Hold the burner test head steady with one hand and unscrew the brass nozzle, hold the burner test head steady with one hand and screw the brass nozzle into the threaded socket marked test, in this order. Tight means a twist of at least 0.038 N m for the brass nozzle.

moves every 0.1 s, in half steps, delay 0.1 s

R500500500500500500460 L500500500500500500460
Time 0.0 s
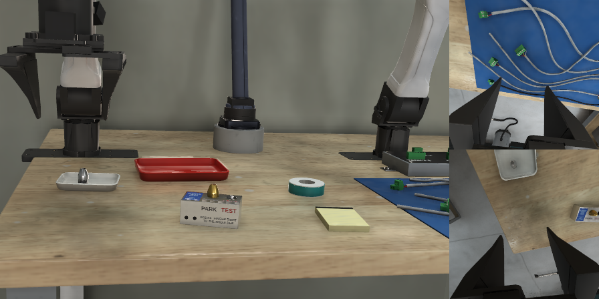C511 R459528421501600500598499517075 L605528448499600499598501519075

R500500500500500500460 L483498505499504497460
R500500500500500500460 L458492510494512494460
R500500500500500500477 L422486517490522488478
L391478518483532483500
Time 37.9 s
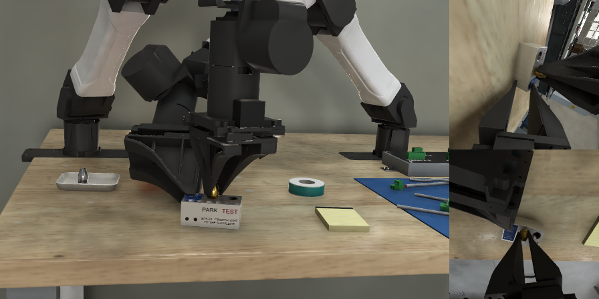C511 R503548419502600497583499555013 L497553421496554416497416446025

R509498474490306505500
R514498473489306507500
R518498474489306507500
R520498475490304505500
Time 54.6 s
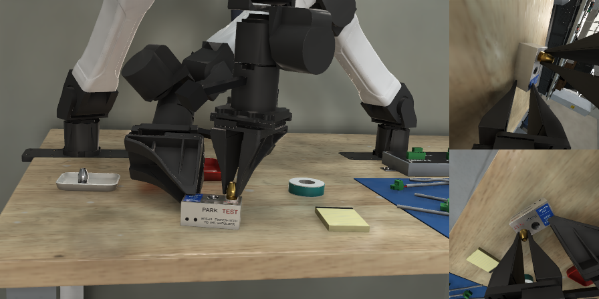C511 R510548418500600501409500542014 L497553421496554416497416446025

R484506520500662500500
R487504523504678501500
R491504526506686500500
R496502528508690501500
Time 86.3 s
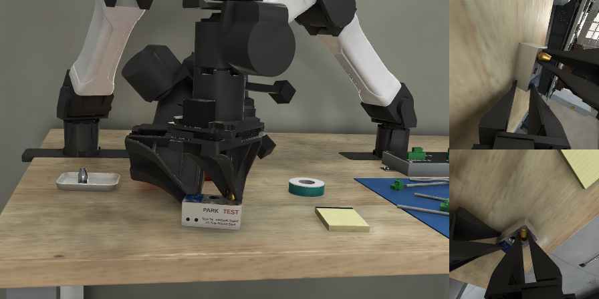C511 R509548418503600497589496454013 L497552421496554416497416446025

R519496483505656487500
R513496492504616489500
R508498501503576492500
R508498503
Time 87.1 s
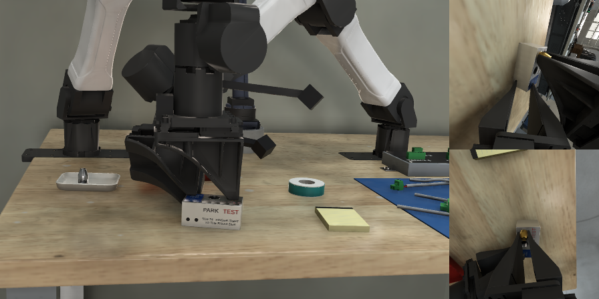C511 R510548419505600497516496401013 L497552421496554416497416446025

R499488508500454500500
R491484514501408504500
R484488522502362507500
R477494528501332509500
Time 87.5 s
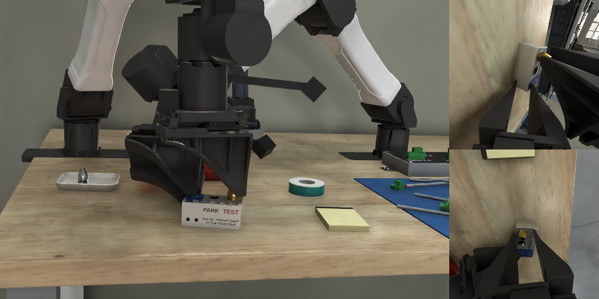C511 R510547418505600496527495404031 L497552421496554416497416446025

R472498526502316511500
R467500520500310511500
R469500510500306511500
R471502502498304510500
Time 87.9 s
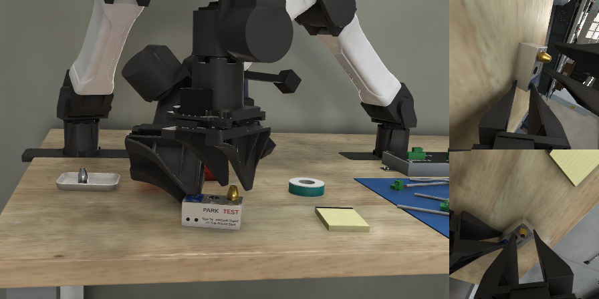C511 R510545419504600497590495457031 L497552421496554416497416446025

R476502496497304509500
R481502489495304509500
R490502481493304508500
R499500474489304507500
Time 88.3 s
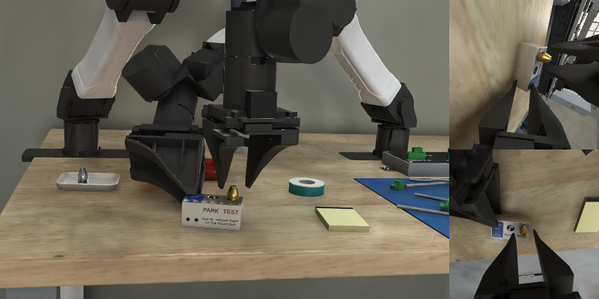C511 R509545418504600497591498542031 L497552421496554416497416446025

R503500474489304507500
R508500473488302509500
R511496474487302508500
R516492474487300506500
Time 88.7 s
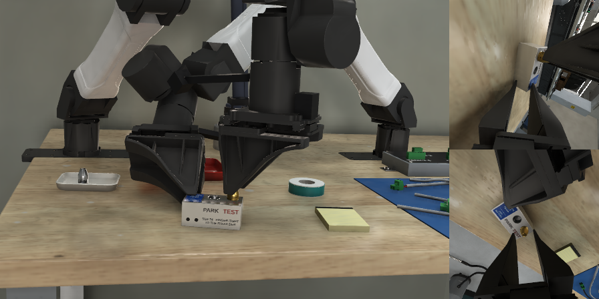C511 R510546417504600497536501593031 L497552421496554416497416446025

R520492475487300506500
R523494478488304504500
R519496481488328504500
R516500486490358503500
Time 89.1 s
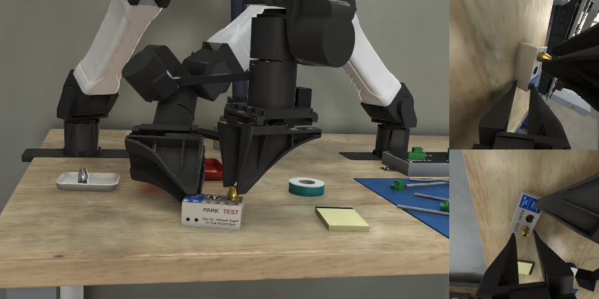C511 R510546417503600498441503581031 L497552421496554416497416446025

R507506492493402502500
R501510496495438502500
R499506497
R500502494
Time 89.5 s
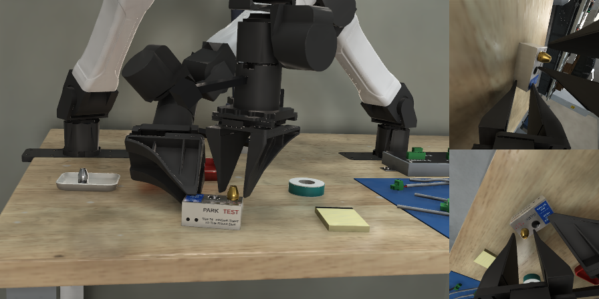C511 R510547418502600499411502545031 L497552421496554416497416446025

hold
hold
R500496494496496499479
hold
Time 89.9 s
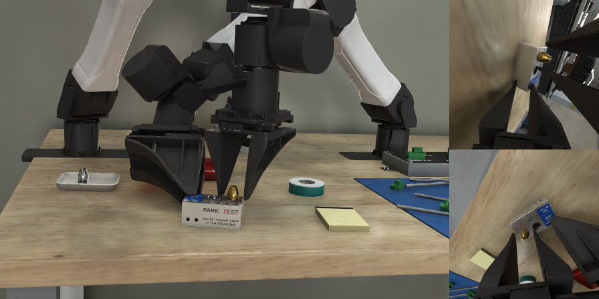C511 R510548417502600498409503541031 L497552421496554416497416446025

hold
R502494494
R502496494498506499500
R499498504502544501497
R494500511504590499497
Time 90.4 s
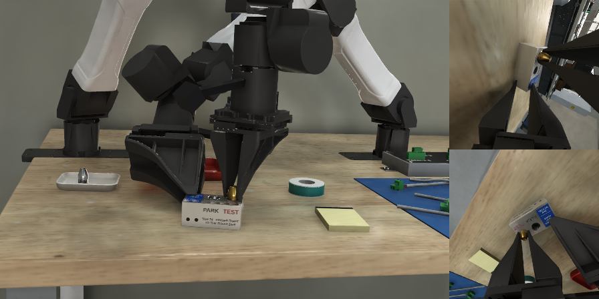C511 R510548418502600498409503541014 L497552420496554416497416446025

R490502516506634500506
R486500521506664500500
R487500523506678500500
R493498525506686500500
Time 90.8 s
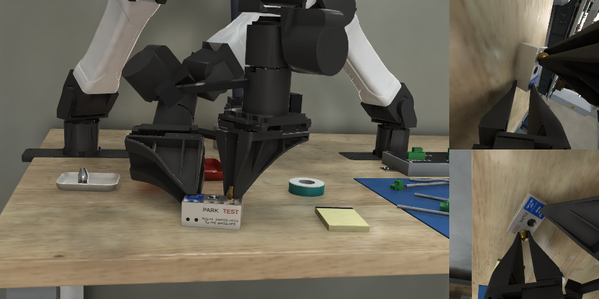C511 R510548418502600499441502581013 L497552420496554416497416446025

R499498525506690500500
R505498523509692499500
R510498519508692496500
R514500514506692494500
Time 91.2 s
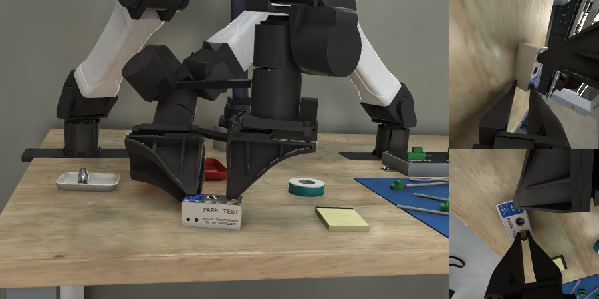C511 R510548418503600498521501598013 L497552420496554416497416446025

R521498507505692491500
R526498499504692489500
R528496493505694487500
R529496489505694485500
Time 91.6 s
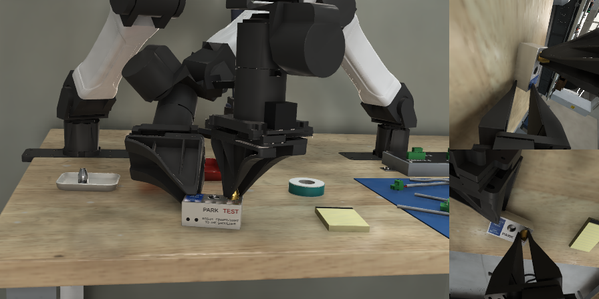C511 R510548418503600498587499549013 L497552420496554416497416446025

R528496487504694484500
R528496482504694484500
R526496480505694485500
R523496478505692485500
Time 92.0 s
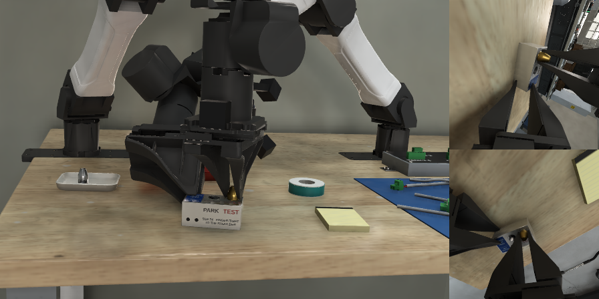C511 R509548418503600497594496465013 L497552420496554416497416446025

R520496480505680485500
R516496485505660487500
R511496493503620491500
R508496501503578492500
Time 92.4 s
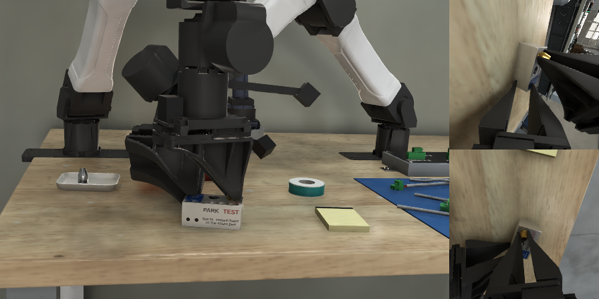C511 R510548419504600497541496409013 L497552420496554416497416446025

R506496502
R505498504501522496500
hold
hold
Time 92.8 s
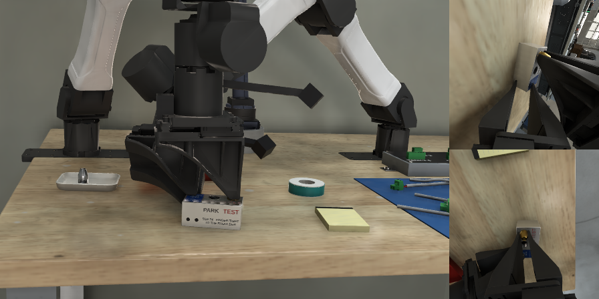C511 R510548419505600497518496402013 L497552421496554416497416446025

R506494502503502499518
R503492503503494499500
R497490508502454501500
R488490517502408505500
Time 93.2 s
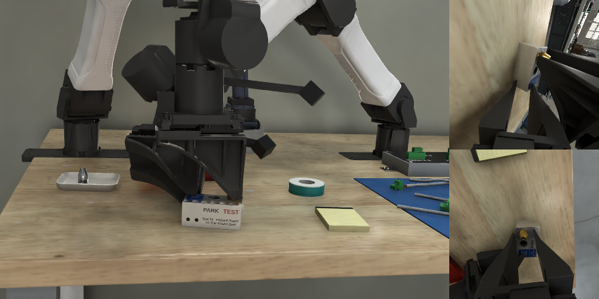C511 R510547418505600496517495402031 L497552420496554416497416446025

R482492526503362510500
R477494528503332510500
R473496527502316511500
R469500521500310511500
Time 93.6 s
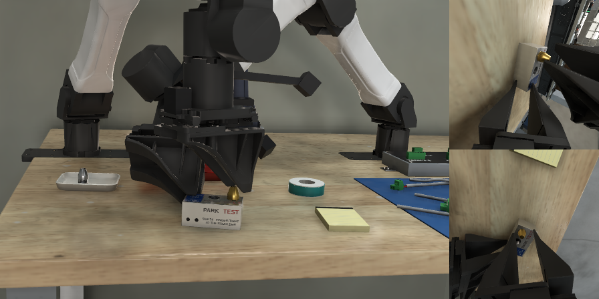C511 R511546418505600497565495424031 L497552421496554416497416446025

R468500512500306511500
R471500504498306510500
R476500496497304509500
R481502489495304509500
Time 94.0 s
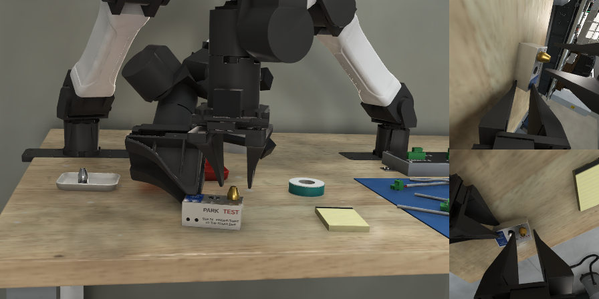C511 R510545419504600497599496489031 L497552420496554416497416446025

R490502481493304508500
R497504473491304507500
R502502471489304507500
R506500472489304507500
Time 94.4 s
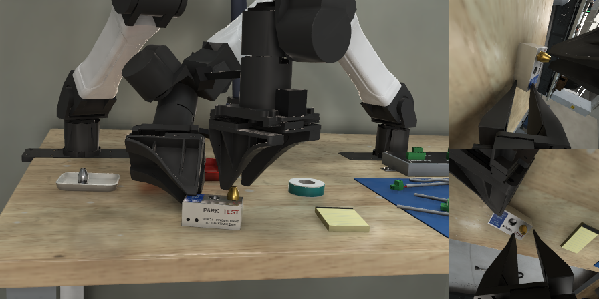C511 R510545417504600497564500577031 L497552420496554416497416446025

R509498474487302506500
R516492472487302506500
R522492474487300506500
R525494477488306504500
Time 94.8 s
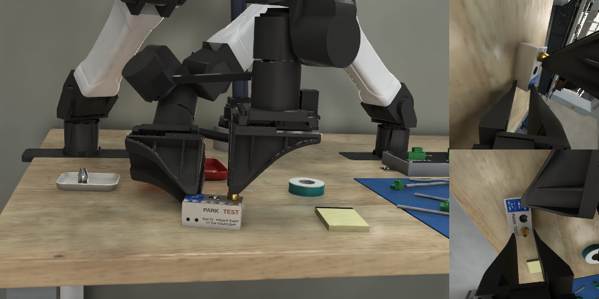C511 R510546417503600498492502600031 L497552420496554416497416446025

R519496483490332505500
R513500488492368504500
R506504494493410502500
R499508497496446501500
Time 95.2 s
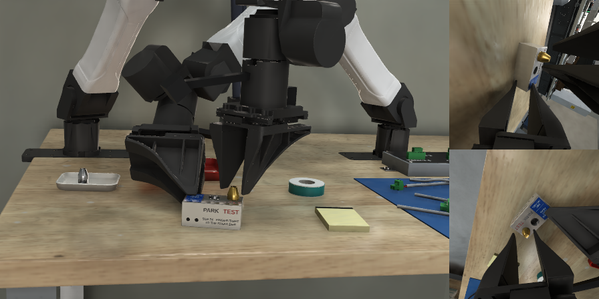C511 R511546417502600498424503564031 L497552420496554416497416446025

R499506497
hold
hold
hold
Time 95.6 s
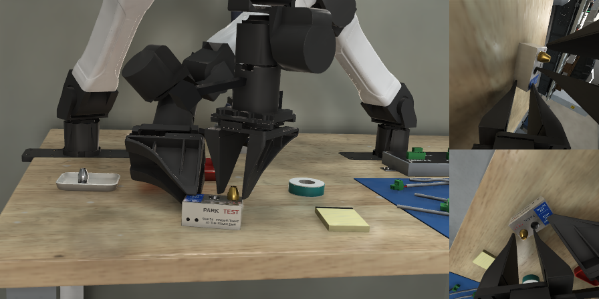C511 R510548417502600499411502546031 L497552420496554416497416446025

R502496494496498499497
hold
R499496496497498501497
hold
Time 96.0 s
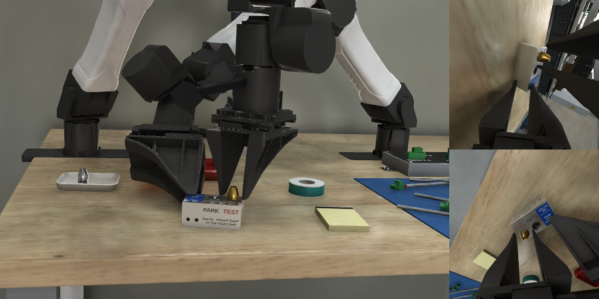C511 R510548417502600498411503546028 L497552420496554416497416446025

R499496496497498501497
R499496496
R499496496498498499497
hold
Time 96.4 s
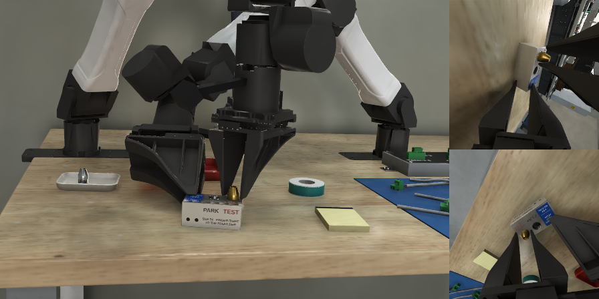C511 R510548417502600498411503545019 L497552420496554416497416446025

R499496496498498499497
hold
R501496496498498499497
hold
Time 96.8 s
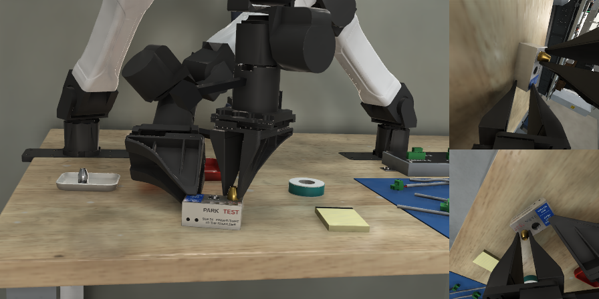C511 R510548417502600498411502546014 L497552420496554416497416446025

R504496495498498499497
hold
R503496497498506499500
R499500504501544498500
R493502512504592499500
R489502517506638500500
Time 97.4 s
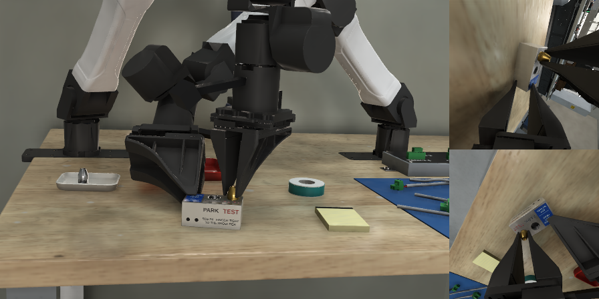C511 R510548417502600498411502546013 L497552420496554416497416446025

R487502523506668500500
R491500526506682500500
R496500528506690500500
R503500527509694499500
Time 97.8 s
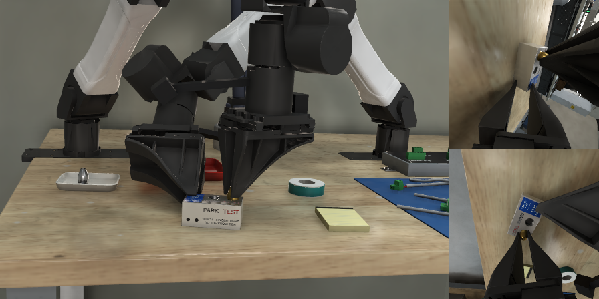C511 R510548418502600499456502590013 L497552420496554416497416446025

R508500524508696496500
R515500518508696495500
R522500510507696492500
R526498503506698489500
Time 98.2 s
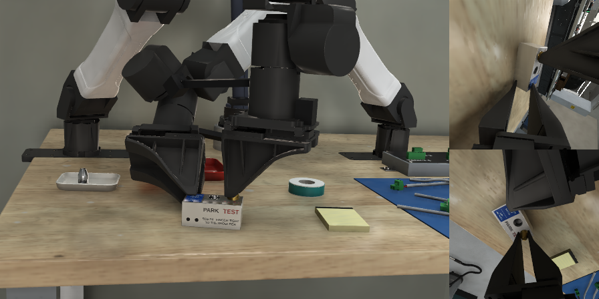C511 R509548418502600498529501596013 L497552420496554416497416446025

R529498496505696487500
R531496492504698484500
R533496486504698484500
R532496482504698484500
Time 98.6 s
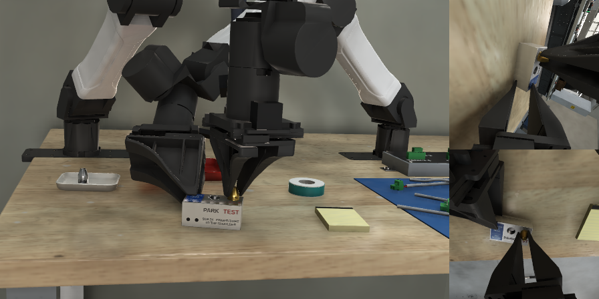C511 R509548418503600498596498528013 L497552420496554416497416446025

R531496479505696485500
R526496480505684485500
R522496480505664487500
R514496490503622491500
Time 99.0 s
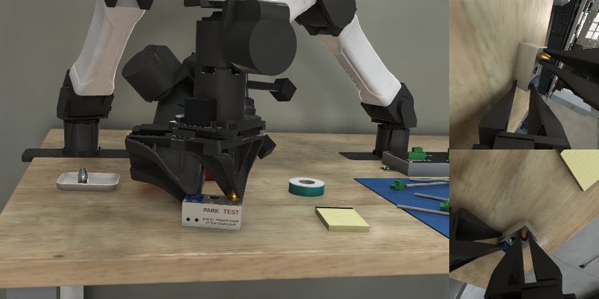C511 R510548419503600498589496454014 L497552420496554416497416446025

R507498498502580494500
R504498499
hold
hold
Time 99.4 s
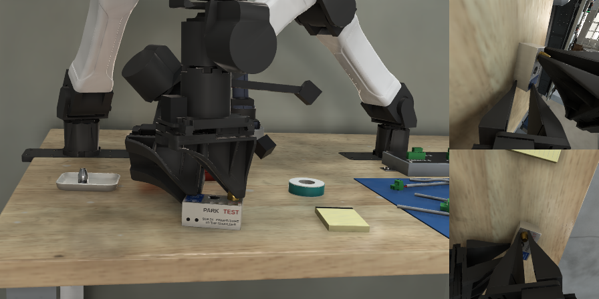C511 R510548419505600498550496414014 L497552420496554416497416446025

R502498501501508498519 L507560534528508493505
R502496501 L507544528524506494500
R502480501501502498500 L506522519517504495500
R503456499499500497500 L505506510510502495500
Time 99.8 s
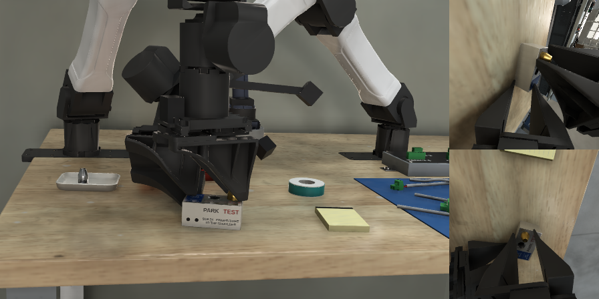C511 R510548419505600498545496411033 L497553421496555416497416445031

R503426499499494497500 L502490505505500498500
R501404504501486498500 L502476505501500498500
R498394512501474498500 L506466519
R493392519500462500500 L512460538497500501500
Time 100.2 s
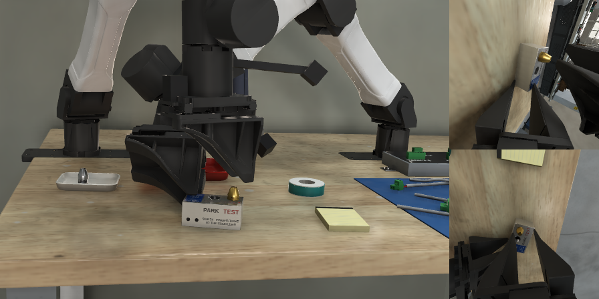C511 R512540416507600494545492411033 L497551421496555417496417445030

R489404524495454496500 L526458563
R489420526489452494500 L545460582
R487446525491460495500 L559464589
L566468588497494503500
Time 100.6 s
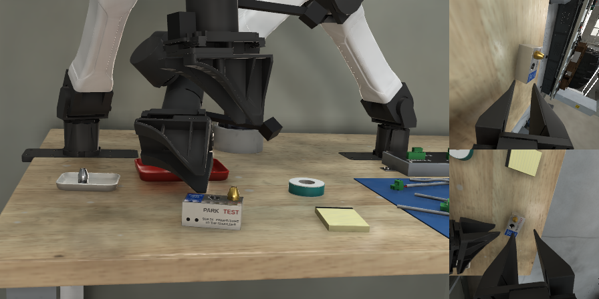C511 R512525416511599490556486419033 L499547427495555417495417445030

L566476577
L558482563
L541486540
L523490519
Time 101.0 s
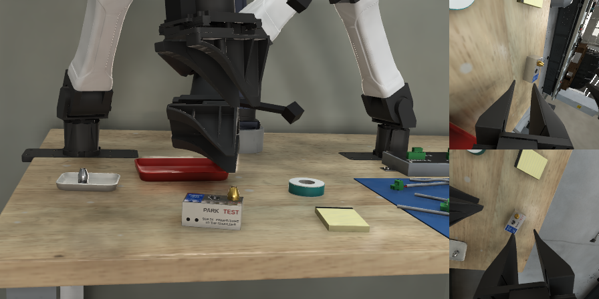C511 R511520418514598488566482427033 L510543442496556417493417444030

L509492505
hold
hold
hold
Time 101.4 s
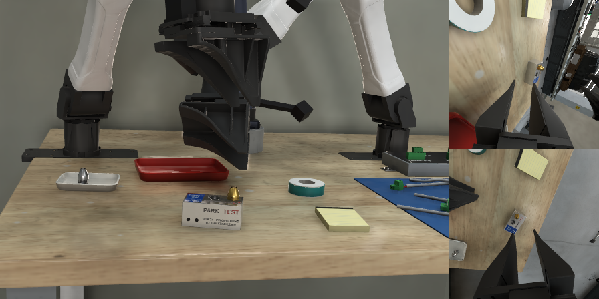C511 R511520418514598488567482428033 L513543445496556417494417444030

hold
hold
hold
hold
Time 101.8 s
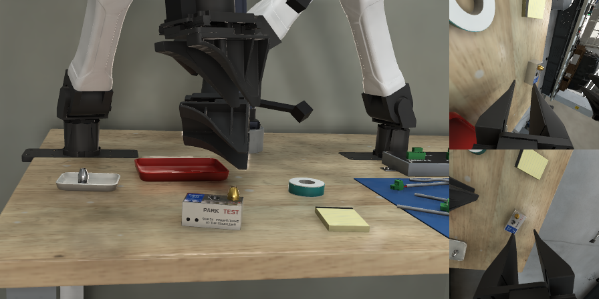C511 R511520418514598488567482428033 L512543444496556417495417444030

hold
hold
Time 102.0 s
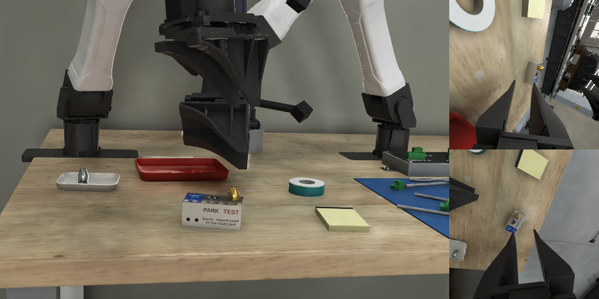C511 R511520418514598488567482428033 L512543444496556417495417445030

hold
hold
hold
hold
hold
hold
hold
hold
hold
hold
hold
hold
hold
hold
hold
hold
hold
hold
hold
R501496504501498498500
done
